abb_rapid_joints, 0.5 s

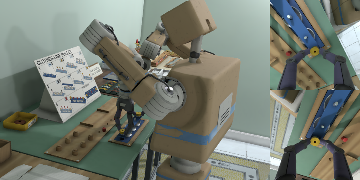R joints 118 11 -101 122 -72 17 165, 297 -112 48, 0 0 -100, 81 58 0, 21, tips 0 -19 146, 0 18 146. L joints 128 5 -108 130 -57 17 -167, 257 96 48, 0 0 -100, -93 36 0, 20, tips 0 19 146, 0 -18 146. Torso joints 373. Base. Camera -325 1147 635, 44 -84 -32, -87 -49 9
T_ROB_R: MoveAbsJ [117.7,11.4,-101.0,122.1,-72.2,16.6,165.4], vmax, fine, tool0;
T_ROB_R: g_MoveTo 20.6;
T_ROB_R: Set_thumb [0.0,-18.7,145.8];
T_ROB_R: Set_index [0.0,18.5,145.7];
T_ROB_L: MoveAbsJ [128.4,4.8,-108.3,129.6,-56.9,17.3,-167.1], vmax, fine, tool0;
T_ROB_L: g_MoveTo 20.4;
T_ROB_L: Set_thumb [0.0,18.5,145.6];
T_ROB_L: Set_index [0.0,-18.5,146.0];
Set_torso [372.8];
Set_base [0.0,0.0,0.0];

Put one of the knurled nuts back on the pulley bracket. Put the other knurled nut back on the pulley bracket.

T_ROB_R: MoveAbsJ [119.3,11.5,-102.8,122.8,-69.8,16.7,153.4], vmax, fine, tool0;
T_ROB_R: g_MoveTo 31.4;
T_ROB_R: Set_thumb [0.0,-24.0,146.2];
T_ROB_R: Set_index [0.0,24.2,146.2];
T_ROB_L: MoveAbsJ [128.7,4.8,-108.5,129.6,-56.5,17.5,-154.5], vmax, fine, tool0;
T_ROB_L: g_MoveTo 31.4;
T_ROB_L: Set_thumb [0.0,24.3,145.8];
T_ROB_L: Set_index [0.0,-23.8,146.4];
Set_torso [371.8];
Set_base [0.0,0.1,0.0];
